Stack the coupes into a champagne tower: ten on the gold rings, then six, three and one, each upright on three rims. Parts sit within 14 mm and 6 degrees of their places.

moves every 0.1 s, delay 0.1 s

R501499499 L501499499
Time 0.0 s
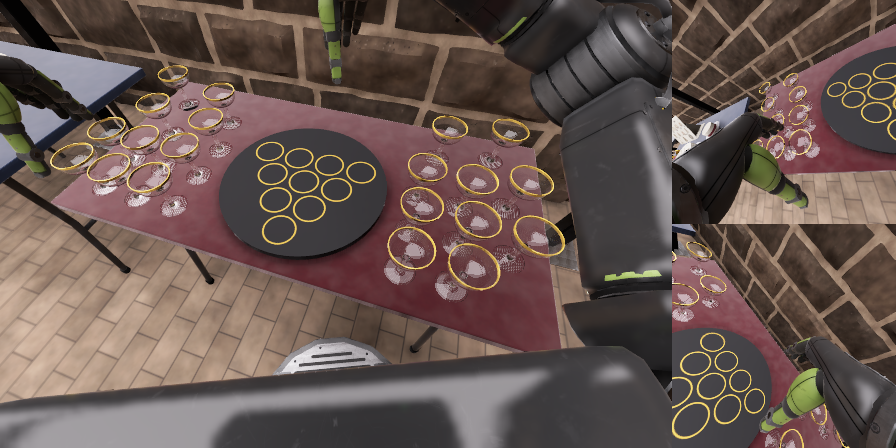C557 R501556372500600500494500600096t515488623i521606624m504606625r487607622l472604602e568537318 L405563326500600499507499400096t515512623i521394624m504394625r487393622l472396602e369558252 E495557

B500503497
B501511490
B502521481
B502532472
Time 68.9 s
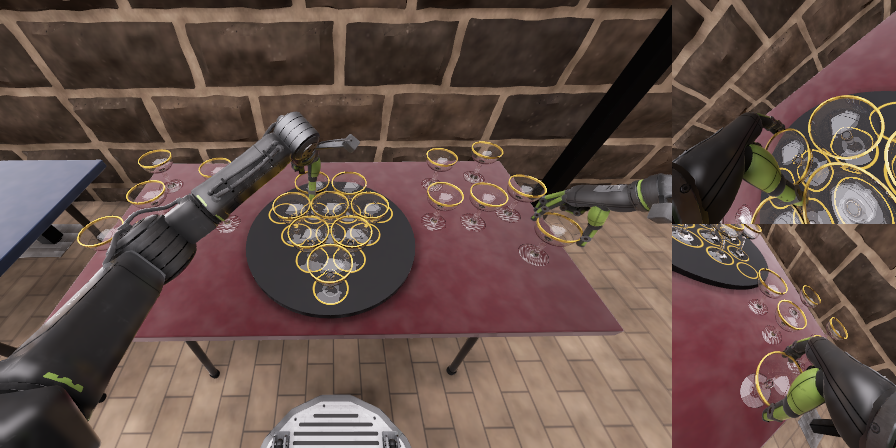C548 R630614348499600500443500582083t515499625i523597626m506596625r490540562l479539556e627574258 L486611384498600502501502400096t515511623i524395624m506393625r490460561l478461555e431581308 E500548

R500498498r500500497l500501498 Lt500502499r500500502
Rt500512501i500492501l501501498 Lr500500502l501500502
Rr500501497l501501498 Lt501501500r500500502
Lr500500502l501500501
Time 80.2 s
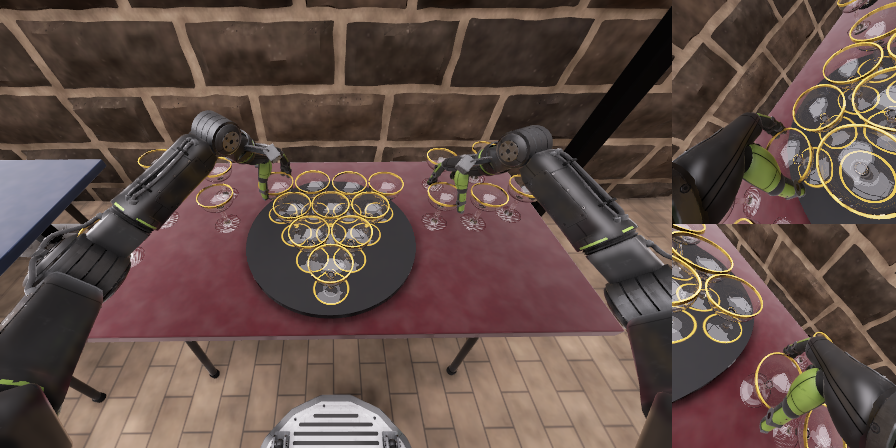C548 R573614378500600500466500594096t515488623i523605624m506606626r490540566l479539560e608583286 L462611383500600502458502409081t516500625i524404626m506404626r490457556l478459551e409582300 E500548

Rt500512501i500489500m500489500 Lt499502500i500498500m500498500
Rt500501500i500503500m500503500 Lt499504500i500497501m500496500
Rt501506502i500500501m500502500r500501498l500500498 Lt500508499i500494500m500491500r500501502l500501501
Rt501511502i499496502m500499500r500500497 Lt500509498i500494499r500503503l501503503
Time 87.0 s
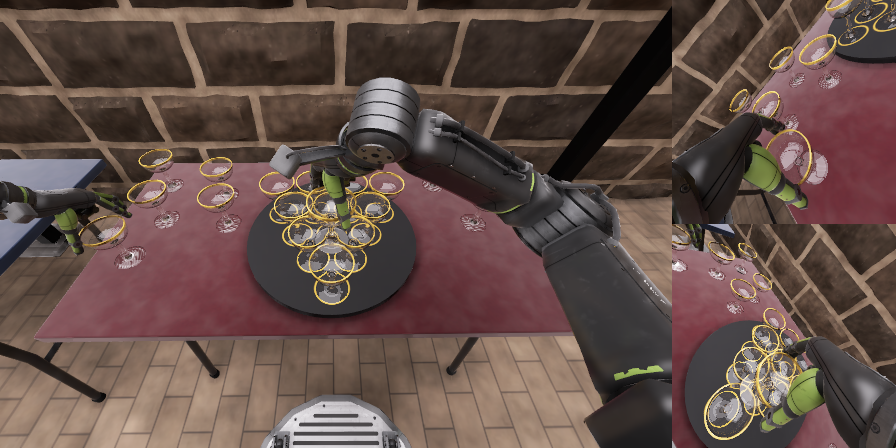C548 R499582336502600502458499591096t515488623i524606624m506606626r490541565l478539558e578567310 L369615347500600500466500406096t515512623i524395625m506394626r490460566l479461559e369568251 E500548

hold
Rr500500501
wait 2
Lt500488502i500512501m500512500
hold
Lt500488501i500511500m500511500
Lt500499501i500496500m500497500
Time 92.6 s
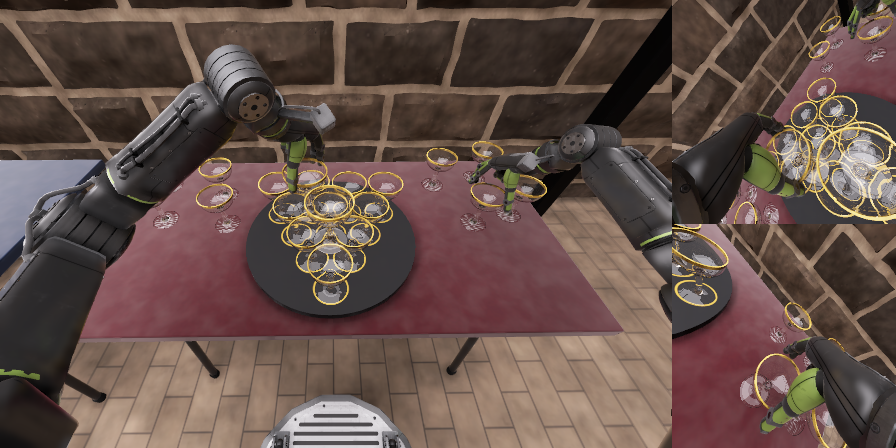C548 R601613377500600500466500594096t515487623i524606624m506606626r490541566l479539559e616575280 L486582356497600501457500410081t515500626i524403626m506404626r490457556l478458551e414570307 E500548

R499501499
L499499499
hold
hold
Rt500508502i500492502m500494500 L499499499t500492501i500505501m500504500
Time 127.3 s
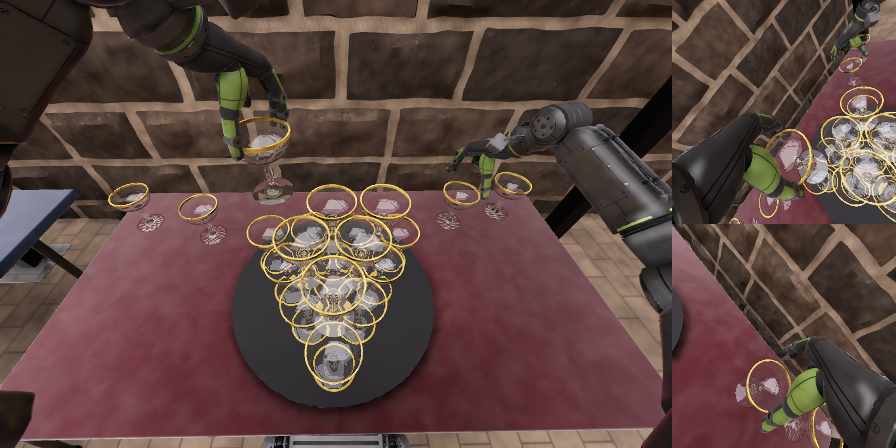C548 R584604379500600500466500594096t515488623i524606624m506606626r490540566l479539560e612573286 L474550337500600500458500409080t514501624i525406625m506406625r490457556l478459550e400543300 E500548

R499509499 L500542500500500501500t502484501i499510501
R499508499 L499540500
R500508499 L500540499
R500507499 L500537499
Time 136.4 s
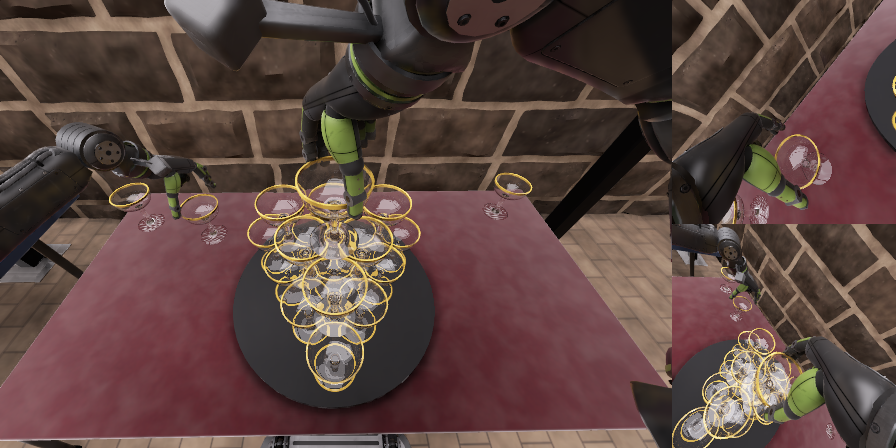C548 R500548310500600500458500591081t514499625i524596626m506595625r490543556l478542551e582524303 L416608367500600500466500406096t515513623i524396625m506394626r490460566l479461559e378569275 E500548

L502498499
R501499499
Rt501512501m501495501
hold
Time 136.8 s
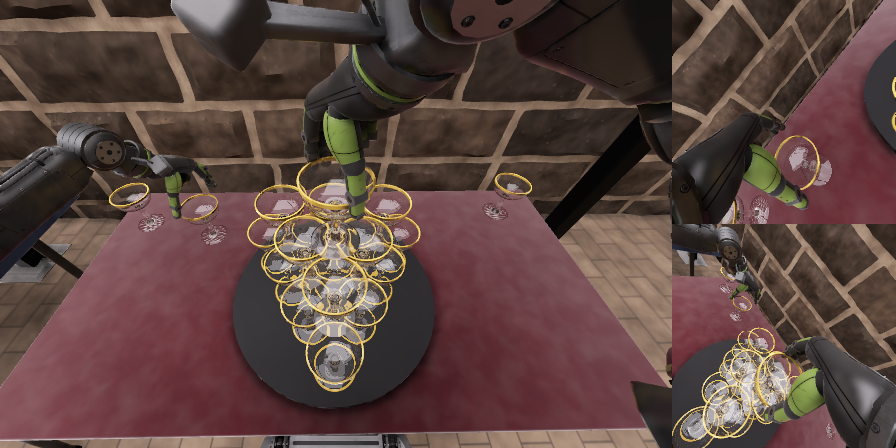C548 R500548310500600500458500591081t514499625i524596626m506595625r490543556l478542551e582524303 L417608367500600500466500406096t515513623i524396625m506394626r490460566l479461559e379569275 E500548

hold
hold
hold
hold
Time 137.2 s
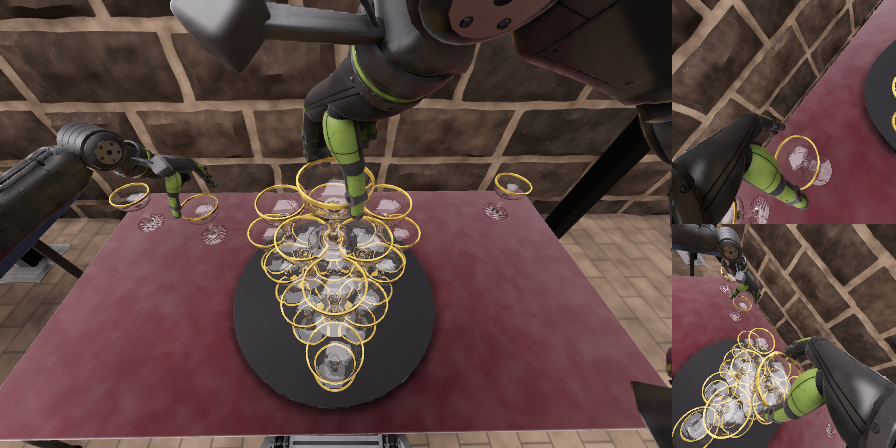C548 R500548310500600500458500591081t514499625i524596626m507595626r490543556l478542551e582524303 L417608367500600500466500406096t515513623i524396625m506394626r490460566l479461559e379569275 E500548

hold
hold
Rt502512501
hold
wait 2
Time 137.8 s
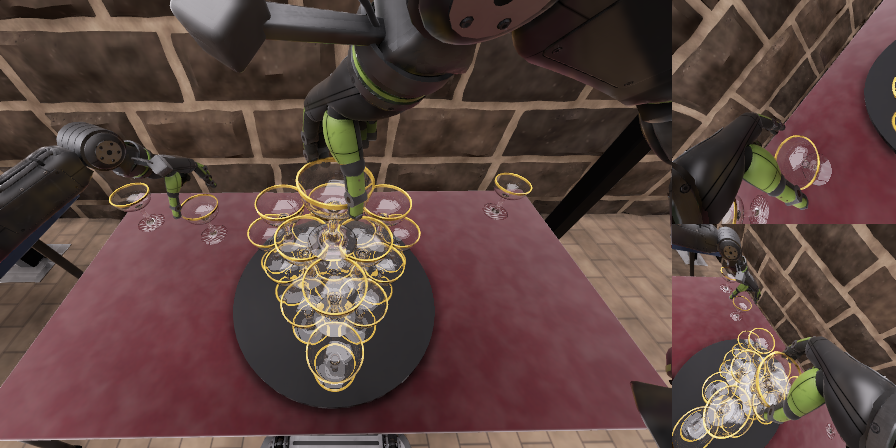C548 R500548310500600500458500591081t515499625i524596626m507595626r490543556l478542551e582524303 L417608367500600500466500406096t515513623i524396625m506394626r490460566l479461559e379569275 E500548

hold
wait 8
R500503498501499499500 L501505499
R499507497502499497500 L500511498
R499509496503499496500 L500514498
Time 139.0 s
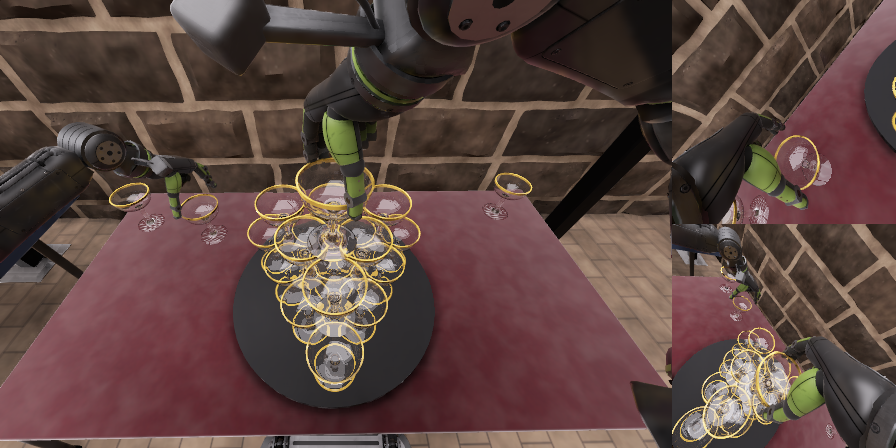C548 R500549310501600501458500591081t516499625i524596626m507595626r490543555l478542551e582524304 L417609367500600500466500406096t515513623i524396625m506394626r490460566l479461559e379569275 E500548

R500508497503500496500 L500513499
R501506498t499512501i499492501 L501510499
R501503499 L502504499
L502501499
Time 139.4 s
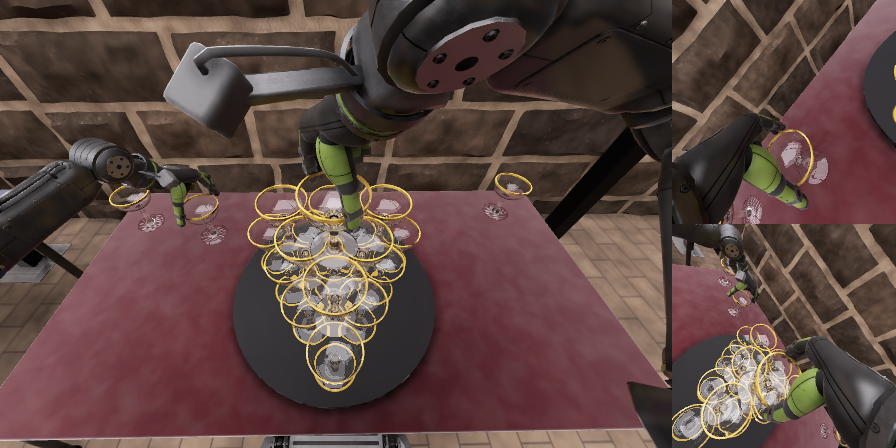C548 R500553309506600504457499590081t516499625i524596626m507595626r490543556l478542551e580524304 L417615367500600500466500406096t515513623i524396625m506394626r490460566l479461559e379571274 E500548

hold
hold
hold
hold
hold
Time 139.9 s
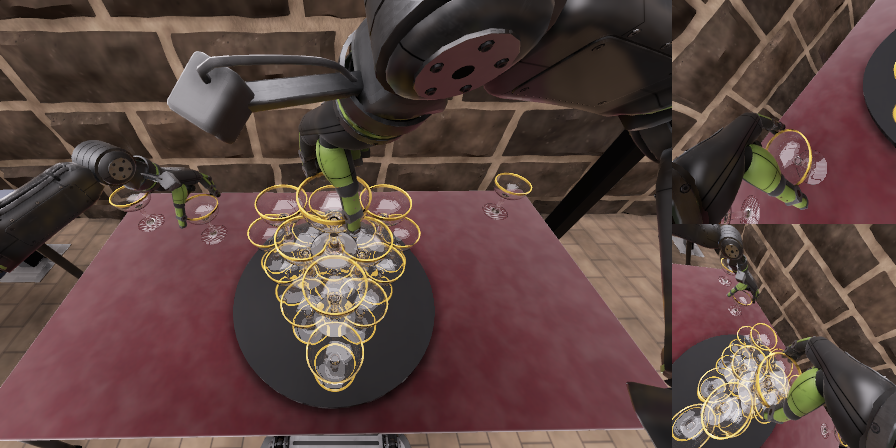C548 R500553309506600504457499590081t515499625i524596626m507595626r490543556l478542551e580524304 L417616367500600500466500406096t515513623i524396625m506394626r490460566l479461559e379572274 E500548

hold
R501499498
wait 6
Rt501512501m499495500
hold
hold
hold
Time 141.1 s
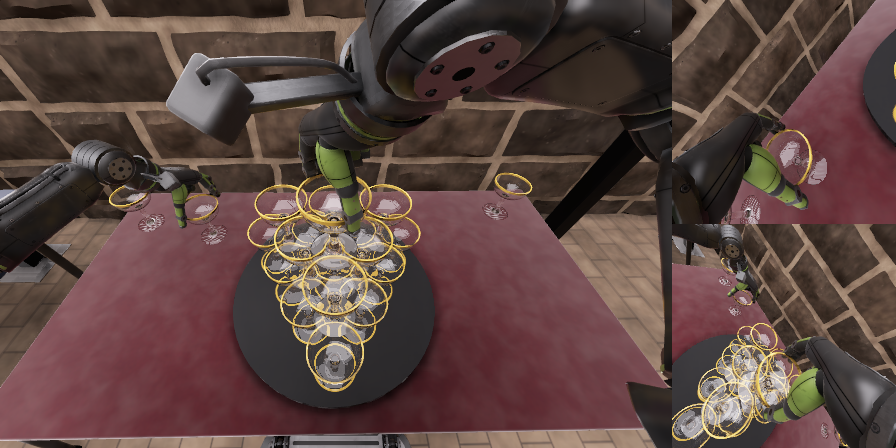C548 R500553309506600504457499590081t515499625i524596626m506595626r490543556l478542551e580524304 L417616367500600500466500406096t515513623i524396625m506394626r490460566l479461559e379572274 E500548

Rt500506501i500496501m500497500 Lt500484502i500512501m500512500
Rt499500500i501500500m501500500
R501499499t500498500i500502500m500502500 Lt500490501i500511500m500511500
Rt500496500i500504500m500505500 Lt500500501i499497500m500499500
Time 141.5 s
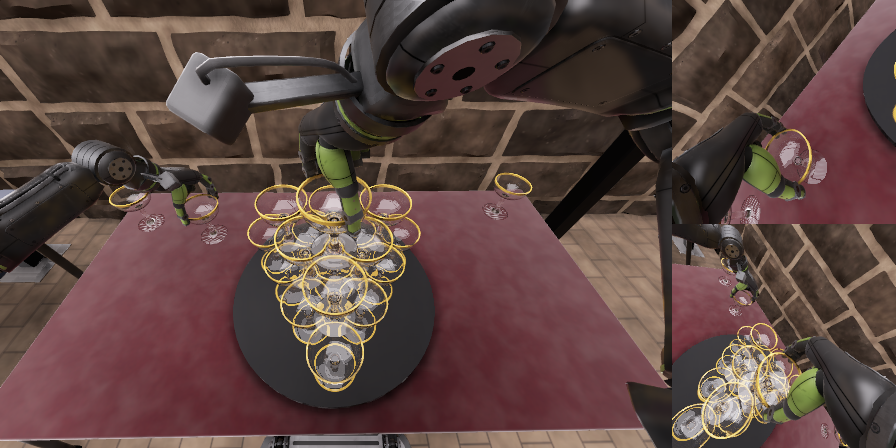C548 R500553309506600504457499590083t515498625i524597626m506596626r490543556l478542551e580524304 L417616367500600500466500406082t515502624i524405626m506404626r490460566l479461559e379572274 E500548

Rt500492499i499505500m500510500r500499502l500499501 Lt501494501i499499501m500499500r500500499l500500499
Rt500492498i500507499r500498506l501497503 Lt501487502i499503501m500502500r500500497l500500497
Rm500506499r500499504l500498504 Lt500486501i499508501m500506500
Rr500498504l501498506 Li499509501m500507500r500500497
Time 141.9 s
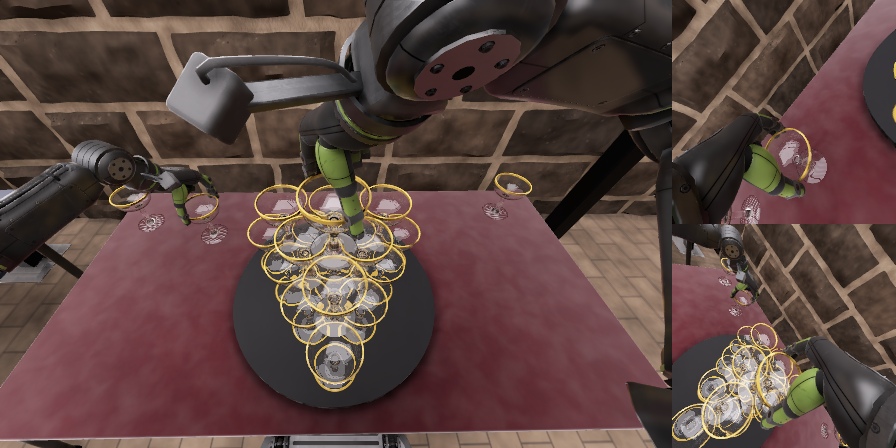C548 R500553309506600504457499590096t515490624i524604625m506605626r490541559l478540553e580524304 L417616367500600500466500406082t515500625i524402626m506403626r490460564l479461558e379572274 E500548

Rr500499505 Lm500507500r500500497l501499497
Rl501500504 Li500508501
Rr500501503l500500502 Li500507501r500500497
Rr500500502l500500502 Lr500500497l500500498
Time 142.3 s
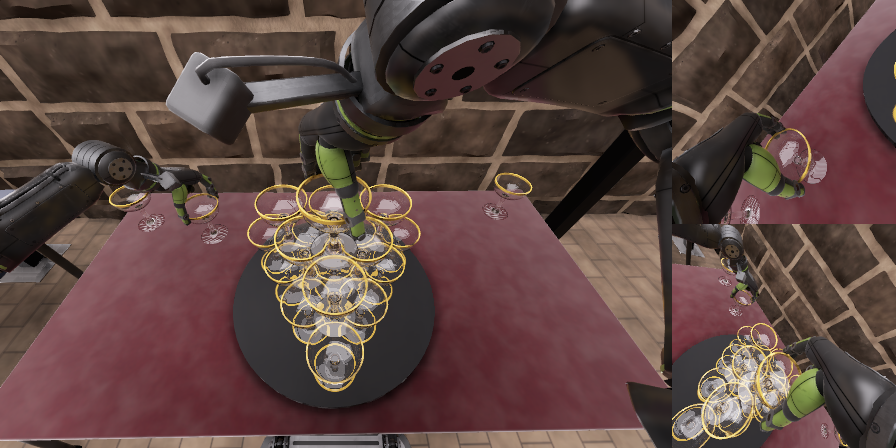C548 R500553309506600504457499590096t515488623i524605625m506606625r490540564l479539558e580524304 L417616367500600500466500406081t515500625i524404626m506404626r491460561l479460555e379572274 E500548

Rl500500501
Lr499499497l500500498
hold
hold
Lr500499499l500499499
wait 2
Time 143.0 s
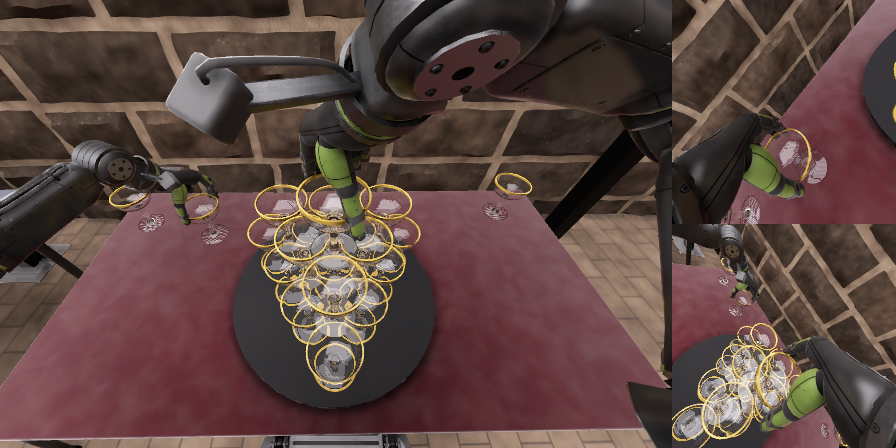C548 R500553309506600504457499590096t515488623i524605625m506607625r490540566l479539560e580524304 L417616367500600500466500406081t515500625i524404626m506404626r490459557l478459551e379572274 E500548

Lr500498499l500499499
R501493499 L500494499
R501483499e501488494 L500488499
R505477501e507482489 L502479499
R512478505500501501500e513486488 L503470498
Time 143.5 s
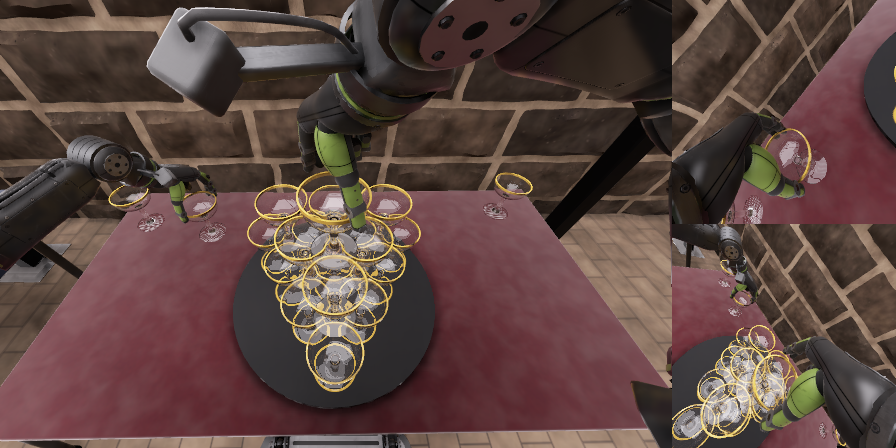C548 R500548309506600504457499590096t515488623i524605625m506607625r490540566l479539560e580521303 L417613366500600499466500406081t515500625i524404626m506404626r490457556l478458550e379571274 E500548

R521488512500502501500e521499491 L504463497
R531502519500503501500 L507461497
R538512524499503501500t500499500 L510461496500501501500
R542517526500503501500 L512460494e501487505
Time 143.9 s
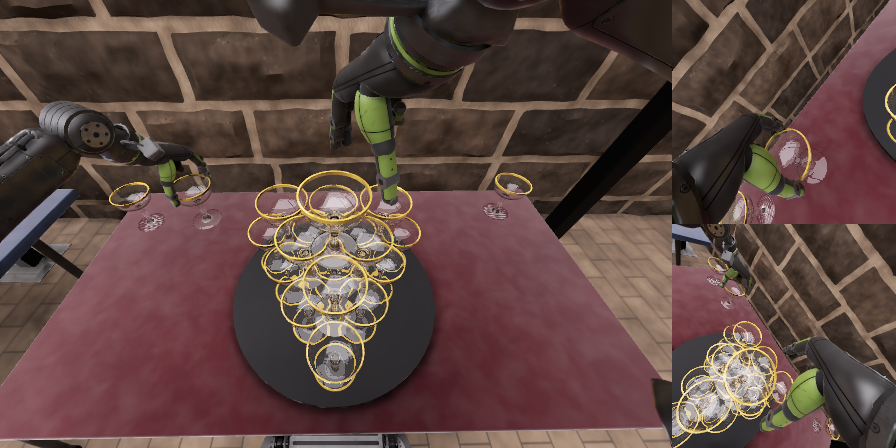C548 R510546316505600503460499592096t515488623i524605625m506607625r490540566l479539560e589521299 L419597366500600500466500406081t515500625i524404626m506404626r490457556l478458550e379567276 E500548

R543518526500504501500 L514461492500501500500e501486505
R542517526500504500500 L516462490
R541517526500504500500 L518465489500501500500
R542518526500505501500 L521466489
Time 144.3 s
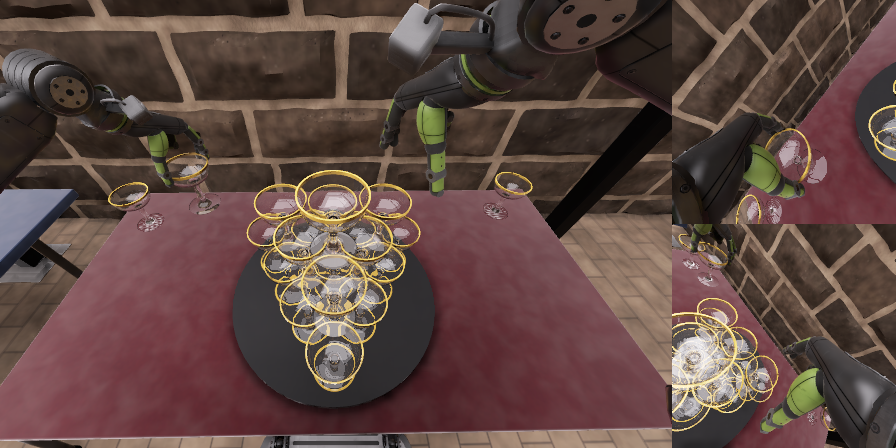C548 R529554328504600502465499594096t515487623i524605625m506607625r490540566l479539560e604532293 L424581362500600500464500407081t515500625i524404626m506404626r490457556l478458550e379561279 E500548

R542518526500505501500 L523468489500501500500
R542518526500504500500 L525469487
R542517526501504500500 L526471486500501500500
R542517526501505501500 L527473486
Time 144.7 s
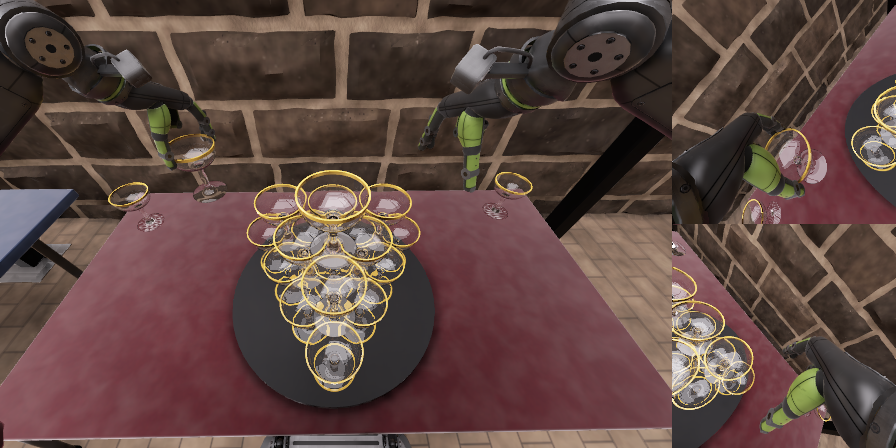C548 R545561338503600501471499596096t515487623i524605625m506607625r490540566l479539560e615542285 L433569358500600500463500407081t515500625i524404626m506404626r490457556l478458550e382556283 E500548

R542517526500505501500 L528474485500501500500
R542518527500505500500 L529475485
R542518527500505500500 L529477484500501500500
R541517526500505501500 L530478484e513483512
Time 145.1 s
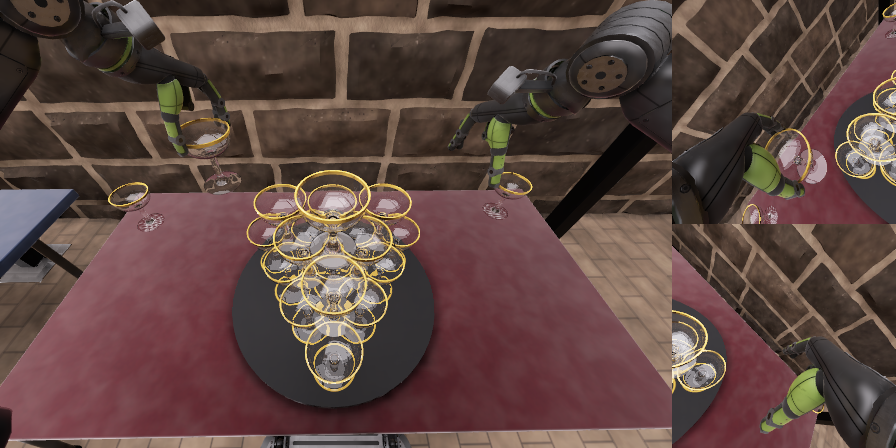C548 R566571352502600501479499598096t515487623i524605625m506607625r490540566l479539560e621549278 L447557351499600501462500407081t515500625i524404626m506404626r490457556l478458550e386551289 E500548

R541517526501505501500 L530478484500501500500
R541517526501504500500 L530478484500502500500
R541517527500504500500e500504501 L530478484
R541517527500505500500e499503503 L530479484499501499500
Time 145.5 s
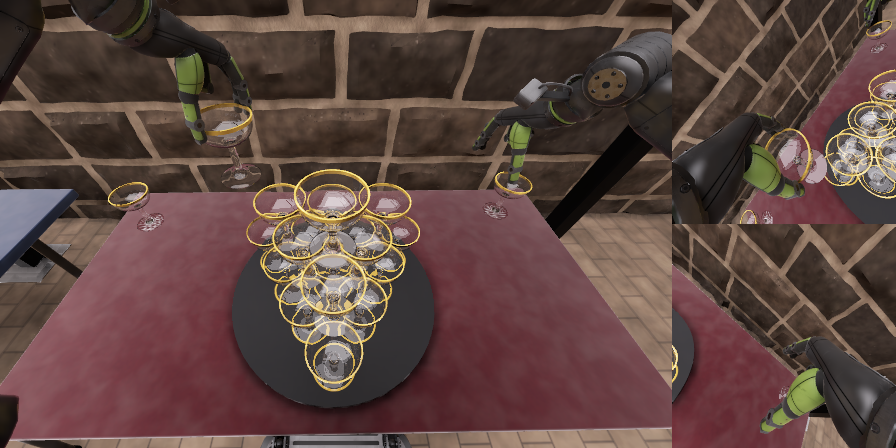C548 R585579364501600501486499599096t515487623i524605625m506607625r490540566l479539560e623553276 L460547344499600501460500408081t515500625i524404626m506404626r490457556l478458550e393544294 E500548

R540518526500505500500e496505506 L531482483
R540519526500504500500e494505509 L532486482500501500500
R538520526501504500500e492506512 L532493483e516481506
R537524525501504500500 L530502484e512486504
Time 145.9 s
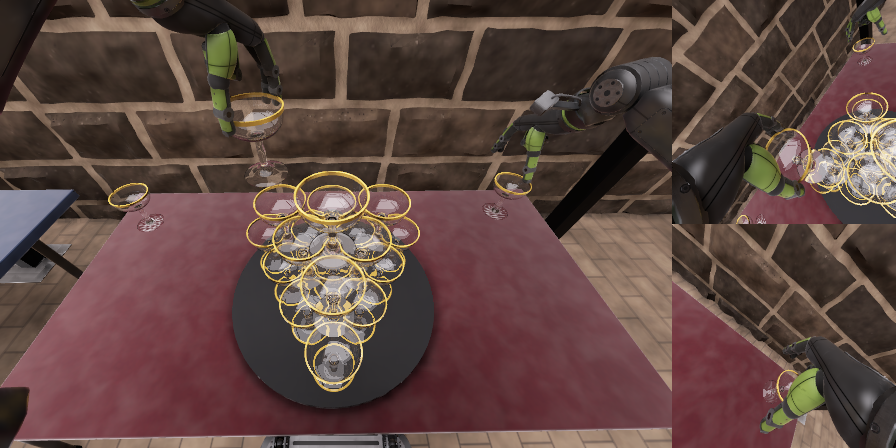C548 R603588376501600500493500600096t515487623i524605625m506607625r490540566l479539560e621555278 L474541337499600500459500409081t515500625i524404626m506404626r490457556l478458550e401537300 E500548

R532528522500504500500 L525509485500501499500
R528531520500504500500 L521516488
R522529516501503500500 L515517491
R514522511 L509513494
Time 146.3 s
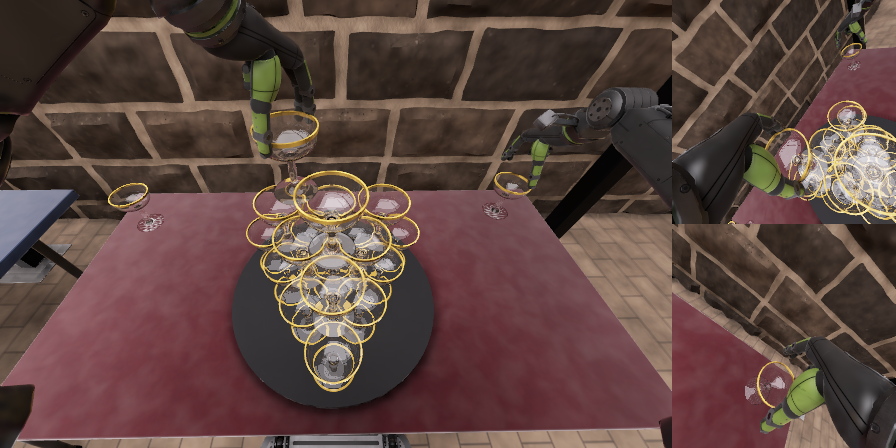C548 R618601385500600499498501600096t515487623i524605625m506607625r490540566l479539560e615559286 L485547331500600500458500409081t515500625i524404626m506404626r490457556l478458550e407534302 E500548

R506512506 L504507496
L501502497
R499499499
hold
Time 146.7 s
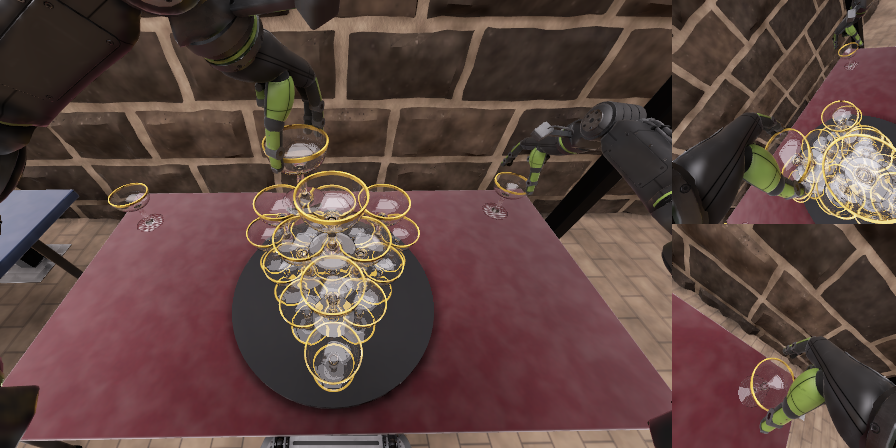C548 R621607388500600500499500600096t515487623i524605625m506607625r490540566l479539560e612561289 L487550330500600500458500409081t515500625i524404626m506404626r490457556l478458550e408535303 E500548

hold
R499498499
L498499499
R497497499 L497499499
L497499499
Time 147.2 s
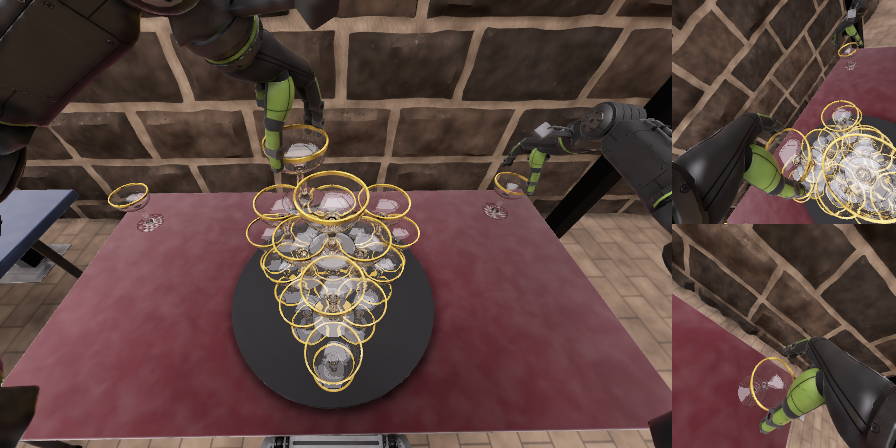C548 R621607388500600500499500600096t515487623i524605625m506607625r490540566l479539560e612562289 L487550330500600500458500409081t515500625i524404626m506404626r490457556l478458550e408536303 E500548

hold
hold
R501504500500501500500 L500503497500500501500
R502510500 L501506495
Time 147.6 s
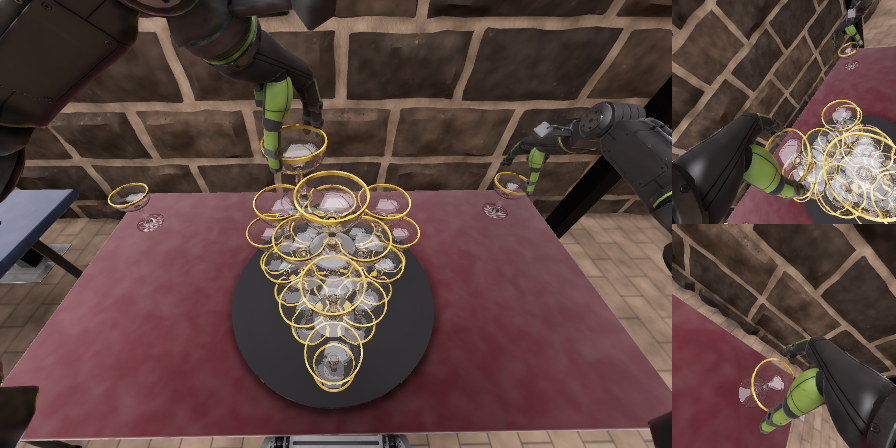C548 R621607388500600500499500600096t515487623i524605625m506607625r490540566l479539560e612561289 L487550330500600500458500409081t515500625i524404626m506404626r490457556l478458550e407536303 E500548

R501513500 L501507495
R500513500 L500507496
R499509499 L499505498
R499504499 L499502499
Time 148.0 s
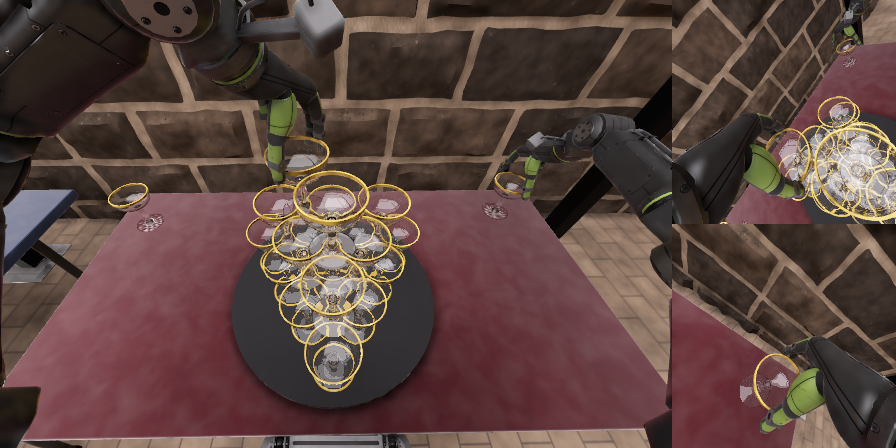C548 R622613388500600500500500600096t515487623i524605625m506607625r490540566l479539560e611564290 L487554329499600500458500409081t515500625i524404626m506404626r490457556l478458550e407537303 E500548

Lt500489501i499508501
R499499499
R499499499500501501500
hold
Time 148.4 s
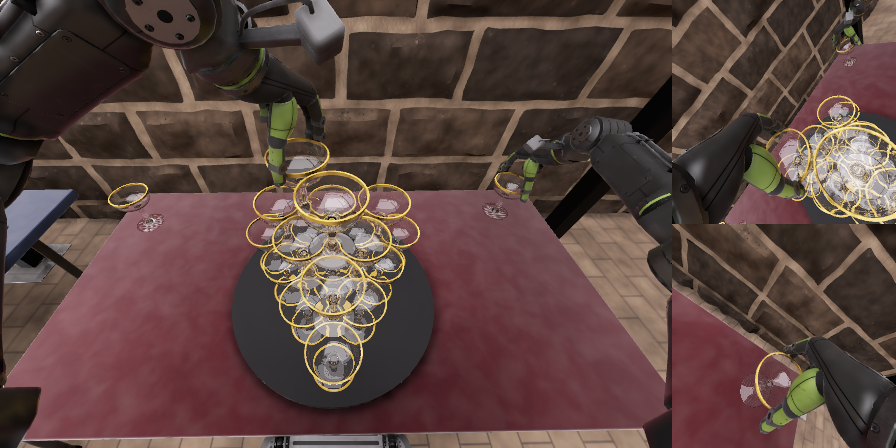C548 R622614388500600500500500600096t515487623i524605625m506607625r490540566l479539560e611565290 L488554329499600500458500409081t515500625i524405626m506404626r490457556l478458550e407538303 E500548

R499498499500500500500
Rt500506502i500494501m500494500 L499499499t500492501i499505501m500504500
Rt500512502i500488501m500488500 Lt500497500i500502500m500501500
Ri500489500m500488500 Lt500501500i500499500m500499500
